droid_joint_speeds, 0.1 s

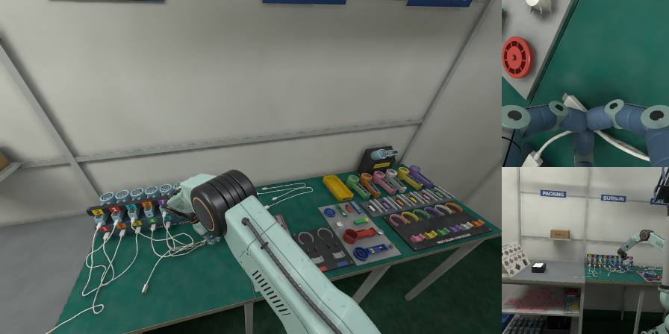R joints -16 54 71 -31 67 -41, 539 49 26, -13 -50 -86, 23 83 -52, 0, tips 0 -6 132, 7 4 133, -9 4 133. Torso joints 266. Base. Camera 50 169 731, 71 -38 -59, -47 -88 0

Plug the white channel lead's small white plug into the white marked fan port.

[-0.02, -0.08, -0.02, 0.02, 0.09, -0.03, 1.00, 0.000, 0.000, 0.000, 0.000, 0.000, 0.000, 0.000, 0.000, 0.000, 0.000, 0.000, 0.000, 0.00]
